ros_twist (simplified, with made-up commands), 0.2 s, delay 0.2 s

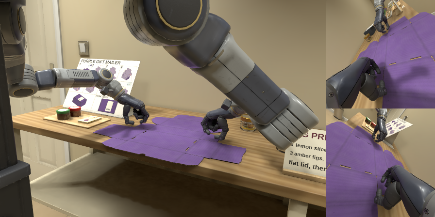R 581 -157 18, 6 14 -99, 39 91 15, 11, tips 18 28 106, 18 65 107, 6 43 74, -10 40 66, -22 39 59. L 577 162 17, 6 -14 -99, -42 90 -15, 11, tips 17 -28 107, 18 -65 108, 6 -43 74, -10 -40 66, -21 -39 60. Base. Camera -258 -387 329, 86 45 -23, 46 -89 2

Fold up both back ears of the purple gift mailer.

right_twist: {linear: {x: -0.004, y: 0.000, z: -0.055}, angular: {x: 0.00, y: 0.00, z: 0.00}}
right_gripper: {position: 0.011}
right_thumb: {thumb_x: 0.000, thumb_y: 0.000, thumb_z: 0.000}
right_index: {index_x: 0.000, index_y: 0.000, index_z: 0.000}
right_middle: {middle_x: 0.000, middle_y: 0.000, middle_z: 0.000}
right_ring: {ring_x: 0.000, ring_y: 0.000, ring_z: 0.000}
right_little: {little_x: 0.000, little_y: 0.000, little_z: 0.000}
left_twist: {linear: {x: 0.004, y: 0.002, z: -0.052}, angular: {x: 0.00, y: 0.00, z: 0.00}}
left_gripper: {position: 0.010}
left_thumb: {thumb_x: 0.000, thumb_y: 0.000, thumb_z: 0.000}
left_index: {index_x: 0.000, index_y: 0.000, index_z: 0.000}
left_middle: {middle_x: 0.000, middle_y: 0.000, middle_z: 0.000}
left_ring: {ring_x: 0.000, ring_y: 0.000, ring_z: 0.000}
left_little: {little_x: 0.000, little_y: 0.000, little_z: 0.000}
cmd_vel: {linear: {x: 0.000, y: 0.000}, angular: {z: 0.00}}
